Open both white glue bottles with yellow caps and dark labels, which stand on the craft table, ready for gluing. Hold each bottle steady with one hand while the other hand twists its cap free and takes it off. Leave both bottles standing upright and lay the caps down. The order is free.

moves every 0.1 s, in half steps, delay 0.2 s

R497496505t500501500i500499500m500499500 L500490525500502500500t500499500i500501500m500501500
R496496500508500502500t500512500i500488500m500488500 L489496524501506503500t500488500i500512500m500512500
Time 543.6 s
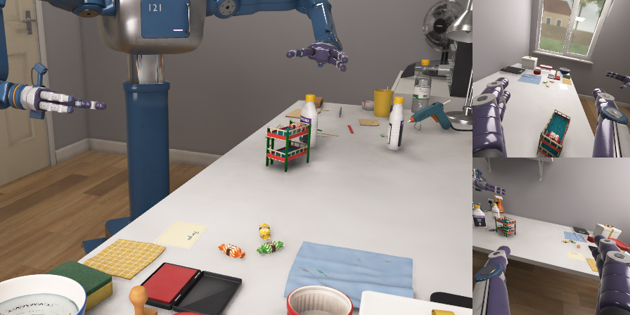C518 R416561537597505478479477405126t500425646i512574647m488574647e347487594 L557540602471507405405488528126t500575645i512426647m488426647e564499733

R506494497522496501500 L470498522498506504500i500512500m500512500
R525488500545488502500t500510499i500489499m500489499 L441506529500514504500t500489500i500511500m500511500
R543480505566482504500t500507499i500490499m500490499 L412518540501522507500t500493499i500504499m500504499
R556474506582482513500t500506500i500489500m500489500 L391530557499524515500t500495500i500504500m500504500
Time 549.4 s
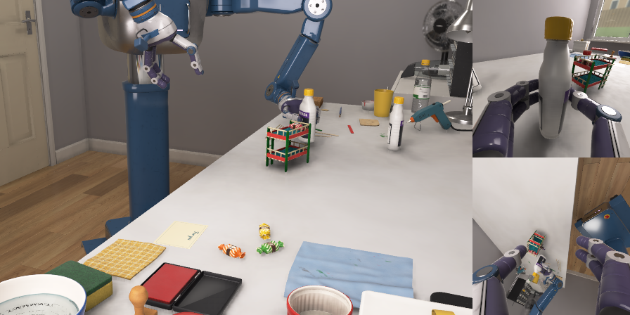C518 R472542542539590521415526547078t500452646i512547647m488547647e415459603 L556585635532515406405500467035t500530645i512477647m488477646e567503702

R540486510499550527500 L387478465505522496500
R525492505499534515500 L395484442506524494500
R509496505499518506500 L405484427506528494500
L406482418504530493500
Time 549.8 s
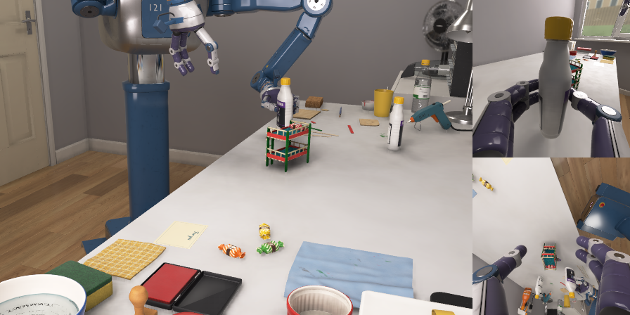C518 R481539543525596510433509574078t500452646i512547647m488547647e425459609 L535580628520517403402504481035t500530645i512477647m488477646e562501680

L410480410504532493500
L412480399507536492500
L414480387509538491500
L419482385509538491500
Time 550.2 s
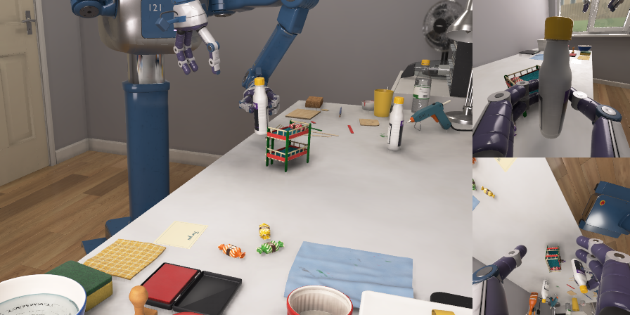C518 R482539543524597509436509576078t500452646i512547647m488547647e425459610 L516577608498520402400509504035t500530645i512477646m488477646e539491649

L429480381508538490500
L441480374508538490500
L467480365507534492500
L485484362507530492500
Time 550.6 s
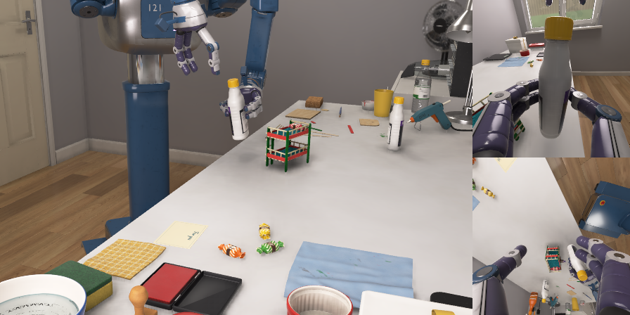C518 R482539543524597509436509576078t500452646i512547647m488547647e425459610 L501574583474526407406514530035t500530645i512477646m488477646e513477638

L480488370506526494500
L464490382506524494500
L460492419505516496500
L468492450502508496500
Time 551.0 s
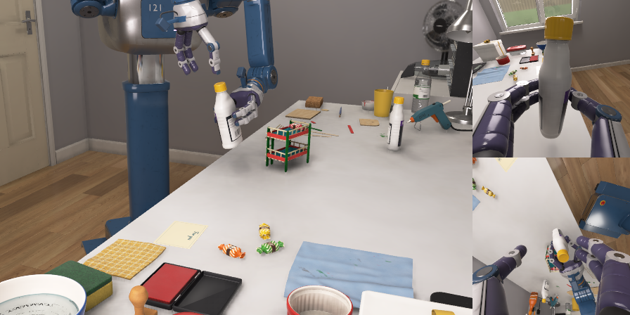C518 R482539543524597509436509576078t500452646i512547647m488547647e425459610 L495573555457531415414516549035t500530645i512477647m488477646e506477635

L483494481
hold
L500496504500500500500
hold
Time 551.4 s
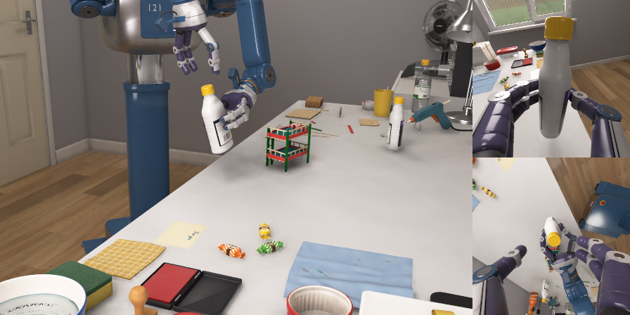C518 R482539543524597509436509576078t500452646i512547647m488547647e425459610 L491572548455533417416517552035t500530645i512477646m488477646e502479634

Rt500505500i500494500m500494500
R499504511t500511500i500488500m500488500
R502512513499500502500i500488500m500488500
R506528517t500511500i500488500m500488500
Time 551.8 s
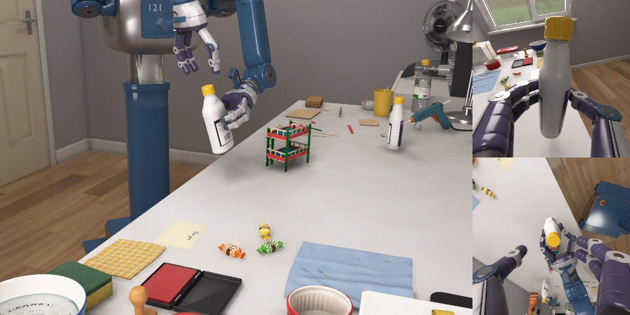C518 R482539543524597509436509576068t500457646i512542647m488542647e425459610 L491572548455533417416517552035t500530645i512477646m488477646e502479634

R508540518496500503500t500512500i500488500m500488500
R507542516t500512500i500488500m500488500
R506536515t500513500i500488500m500488500
R503522511t500513500i500488500m500488500
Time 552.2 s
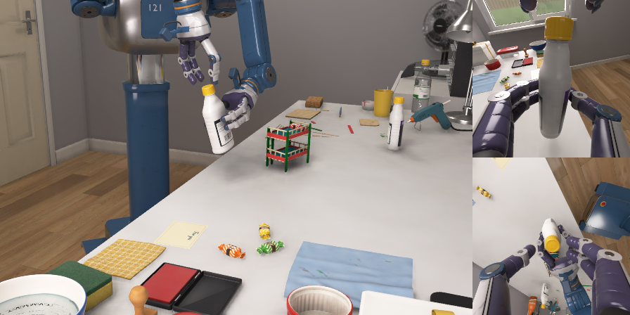C518 R484547545522597507436509576040t500471646i512527647m488527647e428461610 L491572548455533417416517552035t500530645i512477646m488477646e502479634

R501510510t500504499i500497500m500497500
R500502509t500511496i500492498m500492498
Rt500518492i500488495m500485494
Rt500523489i500483493m500481492
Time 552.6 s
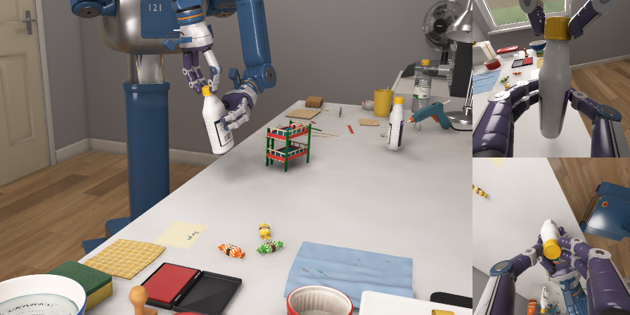C518 R484550545522597507436509576023t500480645i512519647m488520647e429462610 L491572548455533417416517552035t500530645i512477646m488477646e502479634

Rt500515494i500489496m500485495
Rt500514495i500491497m500487496
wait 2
R498498508498488499500
R498498508496476498500
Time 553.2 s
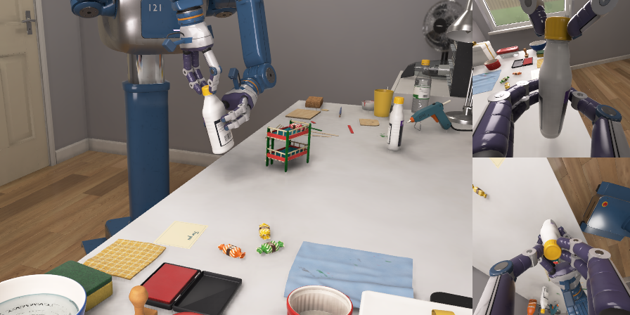C518 R484550545522597507436509576020t500481645i512516646m488520646e429463610 L491572548455533417416517552035t500530645i512477646m488477646e502479634

R499498506492466498500
R501496507490458497500t500516493i500490496m500485495
R501496510487446495500t500519492i500488495m500483494
R500496509483430493500t500521491i500486495m500481493
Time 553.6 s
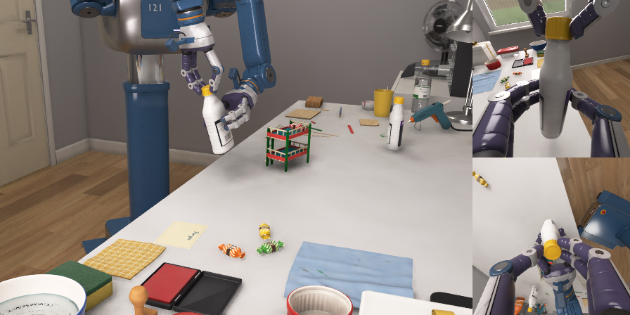C518 R485550545522597508421513561020t500481645i512517646m488520646e429463609 L491572548456533417416517551035t500530646i512478646m488478646e502479634

R500496509479410493500
R501496510475394491500i500485494m500483493
R500496512475388491500i500484494 Lm500517495
R500496512474384490500
